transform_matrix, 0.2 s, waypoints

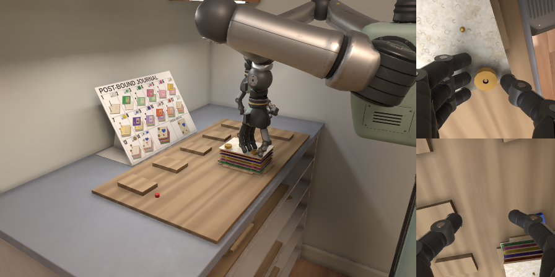R 537 -216 992, 0 0 -100, -99 13 0, 52, tips 0 -36 145, 23 103 129, 0 34 147, -23 103 129. L 403 40 954, 0 -1 -100, -91 42 0, 33, tips 0 26 145, 23 -24 147, 0 -24 147, -23 -24 147. Base. Camera 49 948 1373, 47 -80 -37, -86 -51 1
right matrix: -0.133 -0.991 0.000 0.537 -0.991 0.133 0.002 -0.216 -0.002 0.000 -1.000 0.992; gripper: 0.052; thumb: 0.000 -0.036 0.145; index: 0.023 0.103 0.129; middle: 0.000 0.034 0.147; ring: -0.023 0.103 0.129
left matrix: -0.421 -0.907 -0.002 0.403 -0.907 0.422 -0.005 0.040 0.006 0.000 -1.000 0.954; gripper: 0.033; thumb: 0.000 0.026 0.145; index: 0.023 -0.024 0.147; middle: 0.000 -0.024 0.147; ring: -0.023 -0.024 0.147
base: 0.000 0.000 0.000

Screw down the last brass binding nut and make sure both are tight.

right matrix: -0.141 -0.990 0.005 0.537 -0.990 0.141 0.000 -0.216 -0.001 -0.005 -1.000 0.992
left matrix: -0.416 -0.909 -0.002 0.403 -0.909 0.416 -0.007 0.040 0.007 -0.001 -1.000 0.955
